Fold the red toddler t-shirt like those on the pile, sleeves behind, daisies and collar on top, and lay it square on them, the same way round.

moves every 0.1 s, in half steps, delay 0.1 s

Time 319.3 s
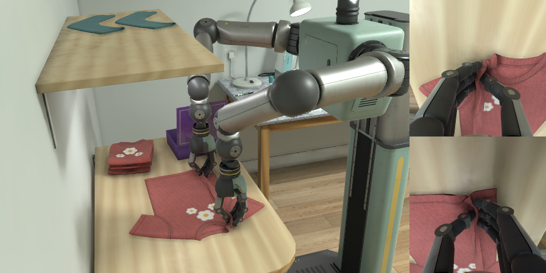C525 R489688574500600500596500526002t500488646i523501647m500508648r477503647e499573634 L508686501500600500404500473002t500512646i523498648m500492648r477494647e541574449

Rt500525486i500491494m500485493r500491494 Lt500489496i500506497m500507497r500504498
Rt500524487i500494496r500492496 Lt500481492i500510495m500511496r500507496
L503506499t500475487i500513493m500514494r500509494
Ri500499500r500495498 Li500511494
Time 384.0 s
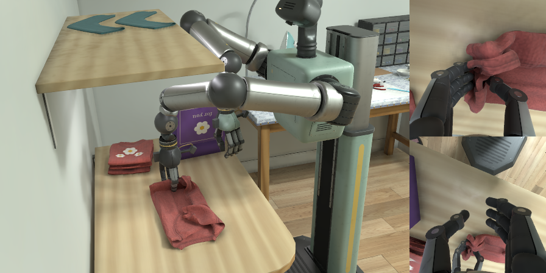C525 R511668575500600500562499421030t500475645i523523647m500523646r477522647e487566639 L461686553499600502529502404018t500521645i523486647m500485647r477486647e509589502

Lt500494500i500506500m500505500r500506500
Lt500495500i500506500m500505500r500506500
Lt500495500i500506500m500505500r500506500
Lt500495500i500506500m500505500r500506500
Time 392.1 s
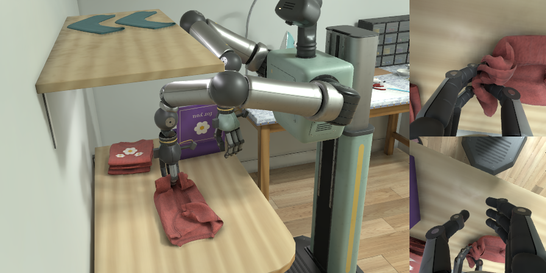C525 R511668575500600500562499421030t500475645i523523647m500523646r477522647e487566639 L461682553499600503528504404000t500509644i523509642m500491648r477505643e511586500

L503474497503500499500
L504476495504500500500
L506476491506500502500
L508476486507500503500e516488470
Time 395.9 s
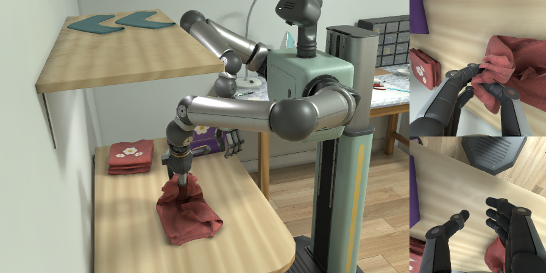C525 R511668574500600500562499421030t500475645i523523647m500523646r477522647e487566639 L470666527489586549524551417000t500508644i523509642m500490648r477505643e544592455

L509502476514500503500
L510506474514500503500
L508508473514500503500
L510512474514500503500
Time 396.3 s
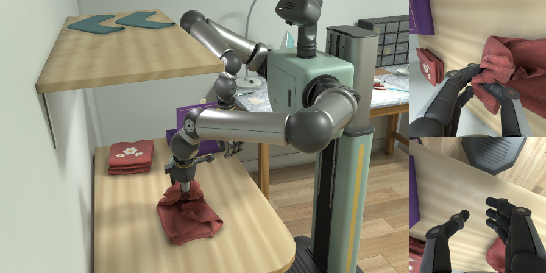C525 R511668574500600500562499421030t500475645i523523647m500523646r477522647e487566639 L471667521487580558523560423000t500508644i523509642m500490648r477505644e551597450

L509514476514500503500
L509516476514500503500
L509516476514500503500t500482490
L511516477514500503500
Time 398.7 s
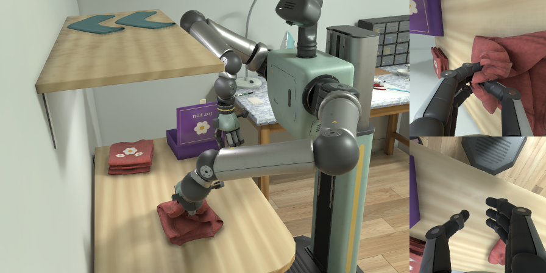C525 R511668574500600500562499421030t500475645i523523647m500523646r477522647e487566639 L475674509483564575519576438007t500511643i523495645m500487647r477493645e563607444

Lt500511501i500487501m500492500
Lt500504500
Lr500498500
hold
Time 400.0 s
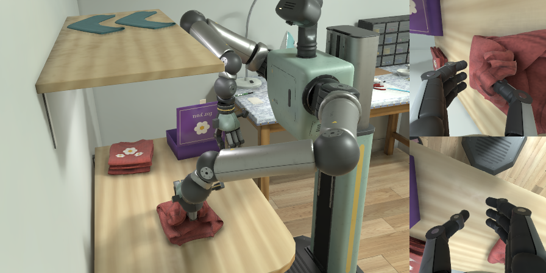C525 R511668574500600500562499421030t500475645i523523647m500523646r477522647e487566639 L475675508483564575519576438039t500529645i523472647m500472647r477472647e563607444

L502498494
L502498494
hold
L503498499
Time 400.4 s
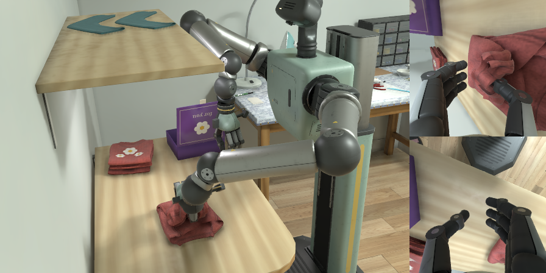C525 R511668574500600500562499421030t500475645i523523647m500523646r477522647e487566639 L476675506483564575519576438039t500529645i523472647m500472647r477472647e563607444

hold
hold
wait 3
L501498503494500500500
L501498503488500497500
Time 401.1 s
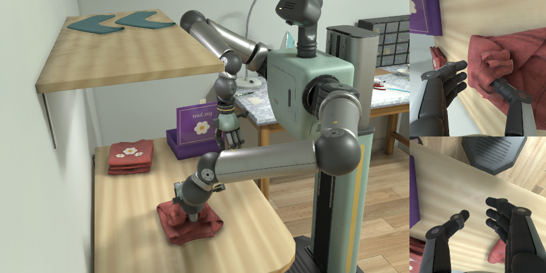C525 R511668574500600500562499421030t500475645i523523647m500523646r477522647e487566639 L476675506483564575519576438039t500529645i523472647m500472647r477472647e564607444

L501498503483500495500
L503500503480500496500
L503498503478500496500e479472511
L501498503474500494500
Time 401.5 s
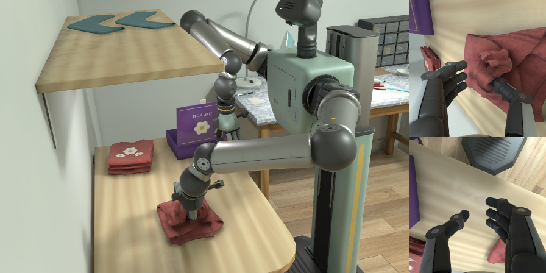C525 R511668574500600500562499421030t500475645i523523647m500523646r477522647e487566639 L476675506485573567521568430039t500529645i523472647m500472647r477472647e561605445

L500500504472500495500
L502502505471500493500
L501498503471500493500
L501498503470500495500
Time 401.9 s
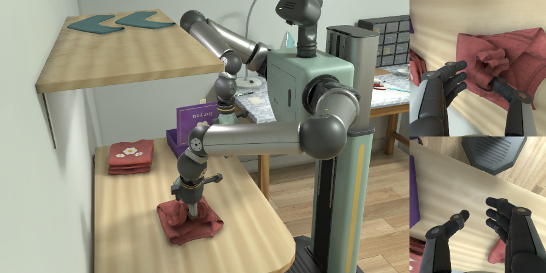C525 R511668574500600500562499421030t500475645i523523647m500523646r477522647e487566639 L476676506489586551524552418040t500529645i523472647m500472647r477472647e555598448

L503500503470500495500
L503500503471500493500
L500498504472500494500
L500500504476502495500
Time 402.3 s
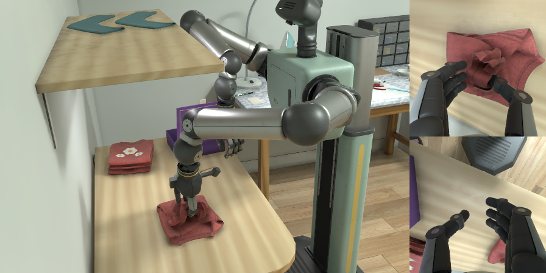C525 R511668574500600500562499421030t500475645i523523647m500523646r477522647e487566638 L476677506493595530526531409040t500529645i523472647m500472647r477472647e547592453

L501500503478502496500
L502500501480500496500
L502500501484500498500
L504500501488500497500e481486521
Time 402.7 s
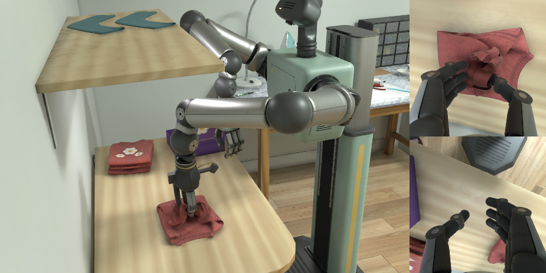C525 R511668574500600500562499421030t500475645i523523647m500523646r477522647e487566638 L476677505497599514527514405040t500529645i523472647m500472647r477472647e540588459

L503500497492500499500
L504500495494500498500
L506500491496500499500
L506500485496500500500
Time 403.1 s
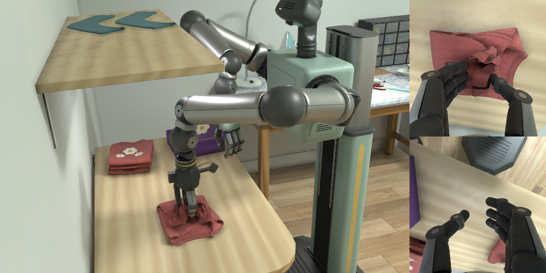C525 R511668574500600500562499421030t500475645i523523647m500523646r477522647e487566639 L477678504499600507527507404040t500529645i523472647m500472647r477472647e538586462

L507500481496500500500
L508500480496500499500
L508500480496500499500
L506498479496500499500
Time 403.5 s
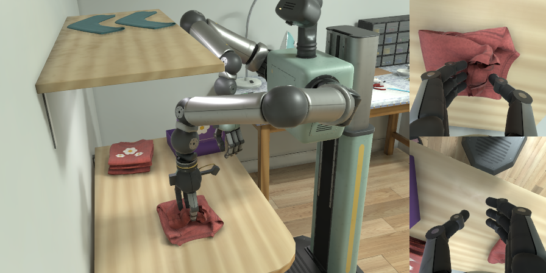C525 R511668574500600500562499421030t500475645i523523647m500523646r477522647e487566639 L478678500499600504527504404040t500529645i523472647m500472647r477472647e539586461

L507498477496500499500
L509498478
L507500481497500501500
L507500483496500500500
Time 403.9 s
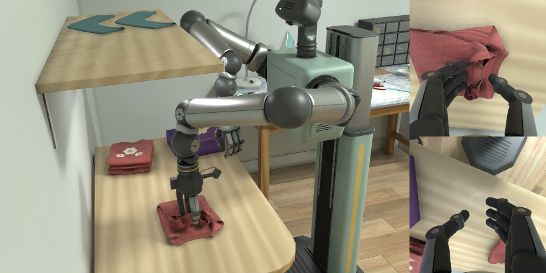C525 R511668574500600500562499421030t500475645i523523647m500523646r477522647e487566639 L479678495500600502527502404040t500529645i523472647m500472647r477472647e541586459

L505498487
L503498493
hold
hold
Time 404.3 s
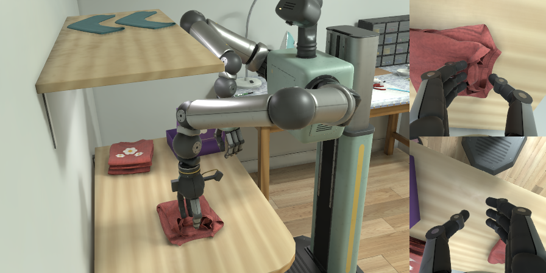C525 R511668574500600500562499421030t500475645i523523647m500523646r477522647e487566639 L480678492500600500527500404040t500529645i523472647m500472647r477472647e542586458

hold
hold
hold
hold
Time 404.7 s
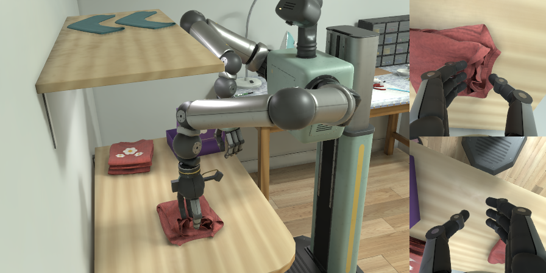C525 R511668574500600500562499421030t500475645i523523647m500523646r477522647e487566639 L480678492500600500527500404040t500529645i523472647m500472647r477472647e542586458

L502498501
hold
hold
hold
hold
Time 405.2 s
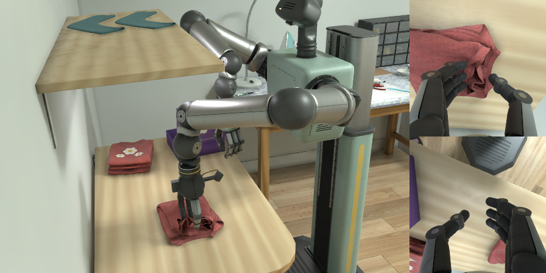C525 R511668574500600500562499421030t500475645i523523647m500523646r477522647e487566639 L480678491500600500527500404040t500529645i523472647m500472647r477472647e542586458

L503498499
L503500493
L503502486
L504504484
L506504485
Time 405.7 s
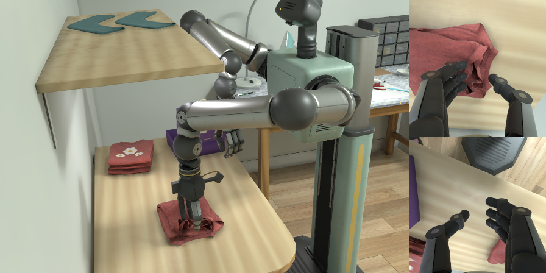C525 R511668574500600500562499421030t500475645i523523647m500523646r477522647e487566639 L480679490500600500527500404040t500529645i523472647m500472647r477472647e543587458

L506502485e505496498
L505500483
L505500483
L505502481
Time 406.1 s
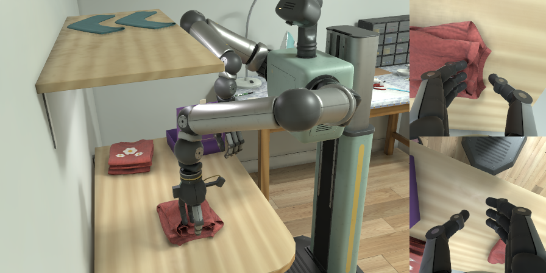C525 R511668574500600500562499421030t500475645i523523647m500523646r477522647e487566639 L481680486500600500527500404040t500529645i523472647m500472647r477472647e545586456

L505500481
L507498481
L508498480
L506500479
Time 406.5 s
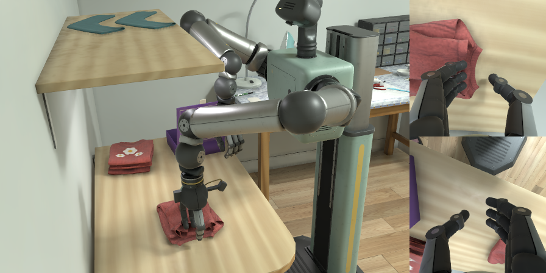C525 R511668574500600500562499421030t500475645i523523647m500523646r477522647e487566639 L482680481500600500527500404040t500529645i523472647m500472647r477472647e547587455

L505500481
L505498487
L504496491
L503490493502500501500
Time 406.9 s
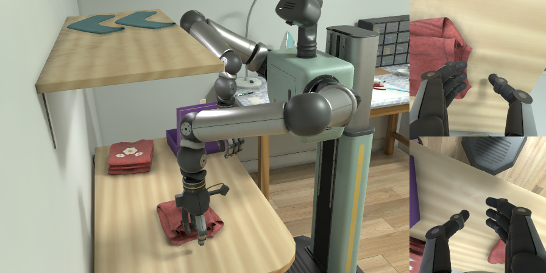C525 R511668574500600500562499421030t500475645i523523647m500523646r477522647e487566639 L483681476500600500527500404040t500529645i523472647m500472647r477472647e549588453

L502482494
L503472499506500500500
L503466499508500501500
L503462499508500501500
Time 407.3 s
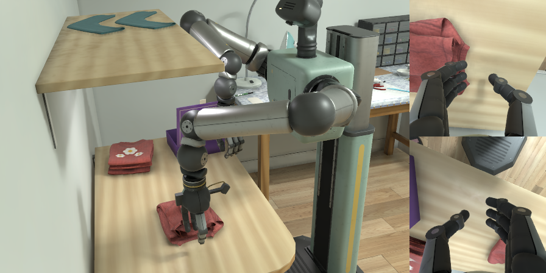C525 R511668574500600500562499421030t500475645i523523647m500523646r477522647e487566639 L484677475500600503527503404040t500529645i523472647m500472647r477472647e552587452

L503460499507500503500e513478501
L502466501507500503500e511474504
L502476501e505482504
L502488501503500499500e499492504
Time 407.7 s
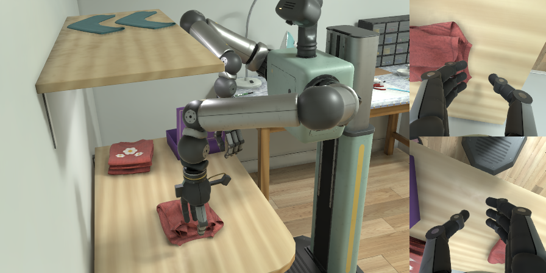C525 R511668574500600500562499421030t500475645i523523647m500523646r477522647e487566639 L484670474498600509527509404040t500529645i523472647m500472647r477472647e556583452

hold
L501498503
hold
Lt500498500i500502500m500502500r500502500
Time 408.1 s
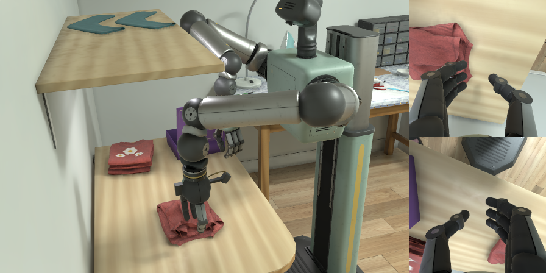C525 R511668574500600500562499421030t500475645i523523647m500523646r477522647e487566639 L484668474498599510527510404040t500529645i523472647m500472647r477472647e556582452

L499498513m500501500r500501500
L496498522t500494498i500503499m500503499r500503499
L492498531499498502500t500499500i500501500m500501500r500501500
L490498537
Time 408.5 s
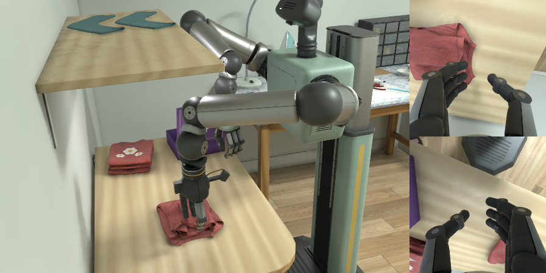C525 R511668574500600500562499421030t500475645i523523647m500523646r477522647e487566639 L483668477498599510527510404035t500527644i523474646m500474646r477474646e555582452

L490498541
L489498545
L487500549498498499500
L487500551
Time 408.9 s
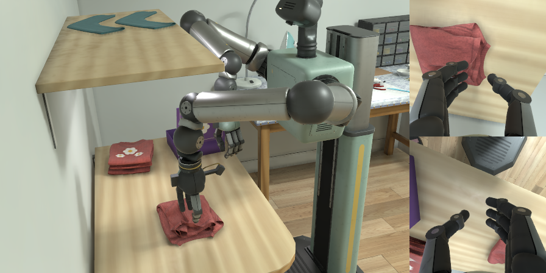C525 R511668574500600500562499421030t500475645i523523647m500523646r477522647e487566639 L480668486497599510528510405036t500527645i523474647m500474646r477474646e551582455

L486498552500498500500e470492523
L487498551e470494523
L487498551e469494524
L487500551499498502500
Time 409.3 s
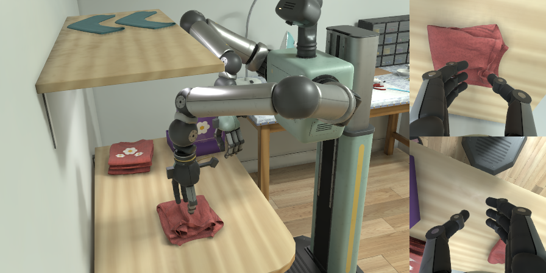C525 R511668574500600500562499421030t500475645i523523647m500523646r477522647e487566639 L477668497498600509529509405036t500527645i523474647m500474647r477474646e544580459

L487498549
L489498545
L492498542
L494500538498500499500
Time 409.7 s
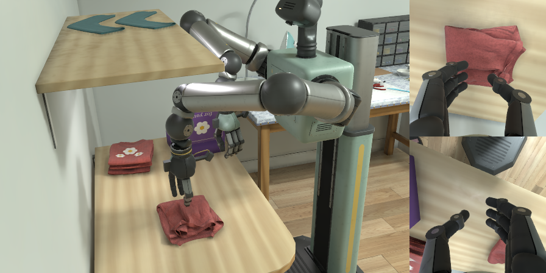C525 R511668574500600500562499421030t500475645i523523647m500523646r477522647e487566638 L474669507497600509530509405036t500527645i523474647m500474647r477474646e538580464

L493502534
L494504532
L495508530498500499500
L497510531
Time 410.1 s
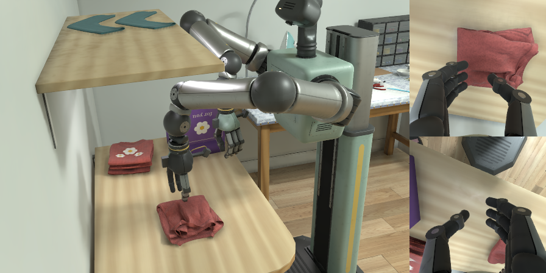C525 R511668574500600500562499421030t500475645i523523647m500523646r477522647e487566638 L472670514498600508530508405036t500527645i523474647m500474647r477474646e533580468

L497514531497500501500
L495516530496500500500
L495516528496500499500e476498529
L496516526496500499500e477502525
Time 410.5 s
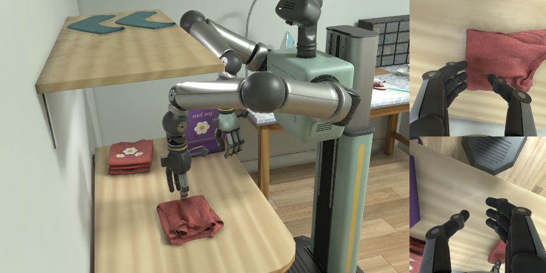C525 R511668574500600500562499421030t500475645i523523647m500523646r477522647e487566639 L470673521498600505530505405036t500527645i523474647m500474647r477474646e528581473

L498514521e479510520
L499514519498500499500e483510517
L499510514e488504515
L500506511498500499500e489504513
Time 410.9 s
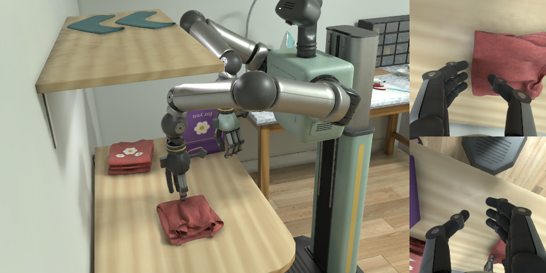C525 R511668574500600500562499421030t500475645i523523647m500523646r477522647e487566638 L469677525499600503530503405036t500527645i523474647m500474647r477474646e524582477

hold
L501500503
hold
hold
hold
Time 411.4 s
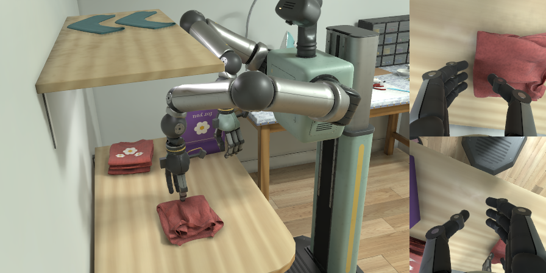C525 R511668574500600500562499421030t500475645i523523647m500523646r477522647e487566638 L469677526500600503530503405036t500527645i523474647m500474647r477474646e523582479

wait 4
L502502501
L503506499497500501500
L503508499
L502510501498500499500
L502514501498500499500
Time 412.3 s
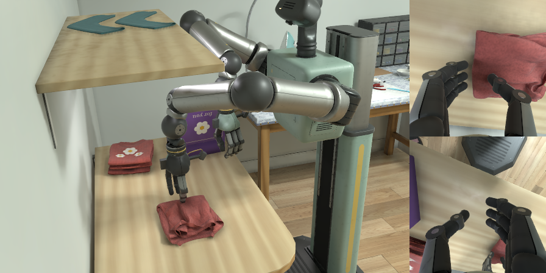C525 R511668574500600500562499421030t500475645i523523647m500523646r477522647e487566638 L469679525499600501530502405036t500527645i523474647m500474647r477474646e523583479

L502514501496500499500
L502514501
L502516501498500499500
L503516499498500499500
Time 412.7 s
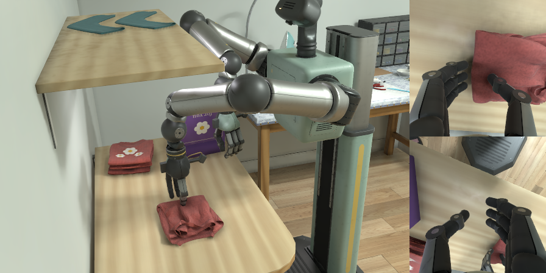C525 R511668574500600500562499421030t500475645i523523647m500523646r477522647e487566638 L469682525500600500530499405036t500527645i523474647m500474647r477474646e521584480

L503514499496500500500
L502512501
L502510501498500499500
L502510501
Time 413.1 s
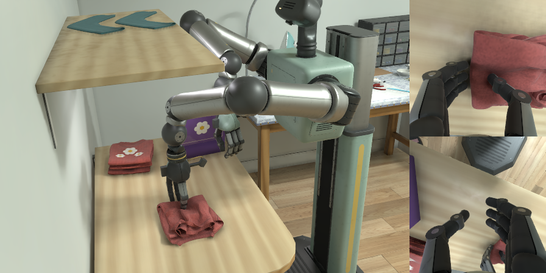C525 R511668574500600500562499421030t500475645i523523647m500523646r477522647e487566638 L469685525501600497530497405036t500527645i523474647m500474647r477474646e520586482

L502510501
L502510501500500500500
hold
Lt500501501
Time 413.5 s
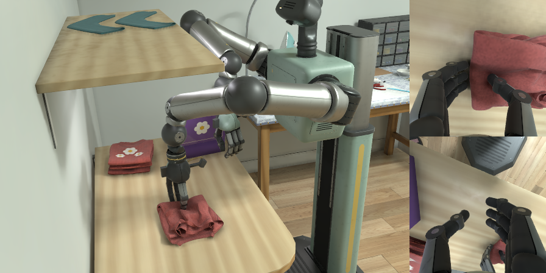C525 R511668575500600500562499421030t500475645i523523647m500523646r477522647e487566638 L469686525501600496531496405035t500527644i523474647m500474647r477474646e519586483

hold
hold
hold
L502508501498500499500t500497501i500504500m500504500r500504500
L502506501494500498500t500496500i500505500m500505500r500505500
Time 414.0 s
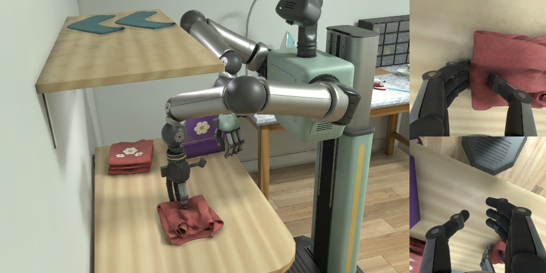C525 R511668575500600500562499421030t500475645i523523647m500523646r477522647e487566638 L469686525501600495531495405035t500527644i523474647m500474647r477474646e519586483

L502506501493500497500i500505500
L502504501494500498500t500496500i500505500m500505500r500505500
Lt500496500i500505500m500505500r500505500
Lt500496500i500505500m500505500
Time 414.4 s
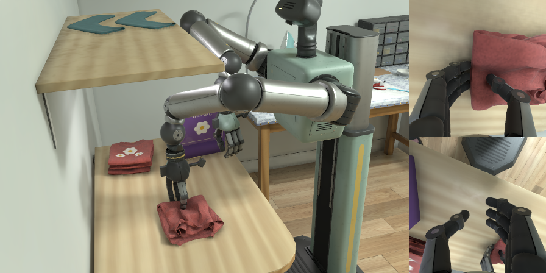C525 R511668575500600500562499421030t500475645i523523647m500523646r477522647e487566638 L469686525503599489531489405027t500525645i523480647m500479647r477479646e516585487

Lt500496500i500505500m500505500r500505500
Lt500496500i500505500m500505500r500505500
Lt500496500i500505500m500505500r500505500
Lt500496500i500505500m500505500r500505500
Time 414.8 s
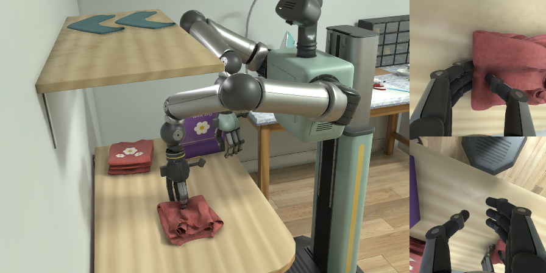C525 R511668574500600500562499421030t500475645i523523647m500523646r477522647e487566638 L469686525503599490531489405019t500522645i523485647m500485647r477485647e516585487

Lt500496500i500505500m500505500r500505500
Lt500495500i500505500m500505500r500505500
Lt500501500i500506500m500505500r500505500
Lt500501500i500506500m500505500r500505500
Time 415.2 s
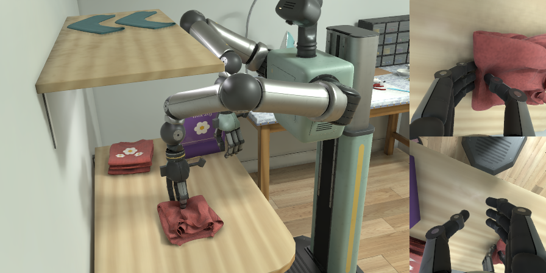C525 R511668574500600500562499421030t500475645i523523647m500523646r477522647e487566638 L469686525503599490531489405012t500520645i523491647m500490647r477490647e516585487

Li500506500m500505500r500505500
Li500506500m500505500r500506500
Li500505500m500506500r500506500
Lm500505500r500506500
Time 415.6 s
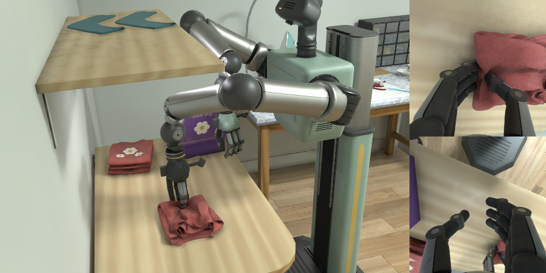C525 R511668575500600500562499421030t500475645i523523647m500523646r477522647e487566638 L469686525503599490531489405009t500522645i523497647m500495647r477495647e516585487

Lt500491498i500505498m500504498r500505498
Lt500482493i500509495m500508495r500508495
Lt500475490i500512494m500511494r500511494
L502504501r500509495
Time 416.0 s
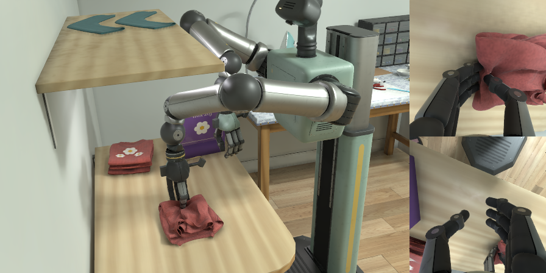C525 R511668574500600500562499421030t500475645i523523647m500523646r477522647e487566638 L469686525503599490531489405003t500518644i523502645m500498646r477501645e516585487

Lt500480491
hold
Lm500513494
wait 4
L504498500502500501500
L505492498506500502500
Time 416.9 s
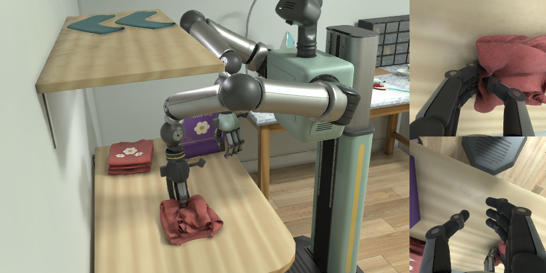C525 R511668574500600500562499421030t500475645i523523647m500523646r477522647e487566638 L469686525503599490531489405002t500516644i523506644m500496647r477503644e516586487

L505486493508500501500
L505480493510500502500
L505476493509500504500
L505474493511500504500e524488473
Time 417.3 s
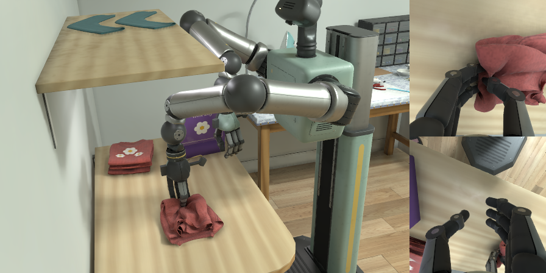C525 R511668574500600500562499421030t500475645i523523647m500523646r477522647e487566638 L470684524502600495531495405002t500516644i523507643m500496647r477503644e520585482

L503474493511500504500
L504474491512500503500
L504474491512500503500
L506476491510500502500
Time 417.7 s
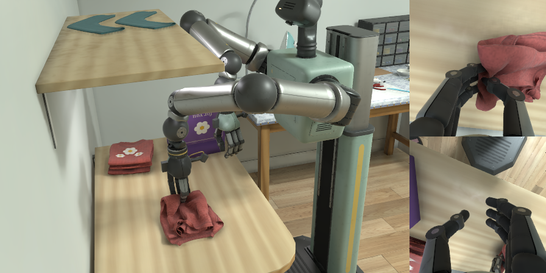C525 R511668574500600500562499421030t500475645i523523647m500523646r477522647e487566639 L470678522499600504530504405002t500515644i523507643m500496647r477503644e525583476

L505478493509500504500
L504480495509500504500
L503484497
L503488499504500501500
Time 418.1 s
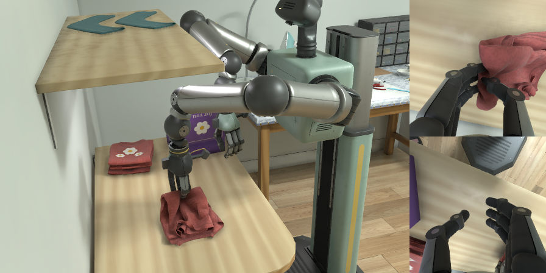C525 R511668574500600500562499421030t500475645i523523647m500523646r477522647e487566639 L471674521496599511530512405002t500515643i523508643m500496647r477503644e531582470

hold
hold
hold
hold
hold
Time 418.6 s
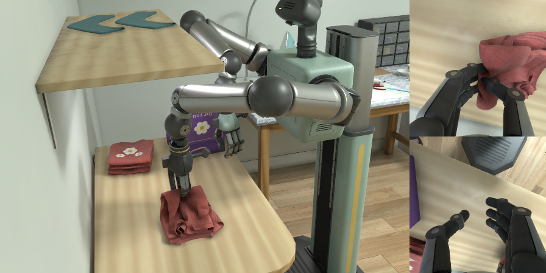C525 R511668574500600500562499421030t500475645i523523647m500523646r477522647e487566639 L471672520496599513530514406002t500515643i523508643m500495647r477503644e532582468

L503492499504500501500
L501486496507500503500
L502482494511500504500
L505480493514500503500
